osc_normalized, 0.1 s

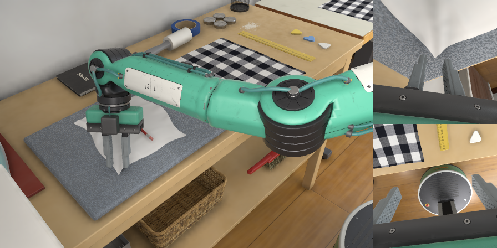R 578 7 278, 0 0 -100, 0 -100 0, 110. L 609 718 45, -25 29 -93, -75 -66 0, 25. Camera 102 962 590, 58 -51 -64, -69 -73 -4

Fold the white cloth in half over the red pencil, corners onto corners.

[0.000, 0.000, 0.000, 0.000, 0.000, 0.000, -1.00, -0.005, -0.007, -0.014, 0.000, 0.000, 0.000, 0.55]
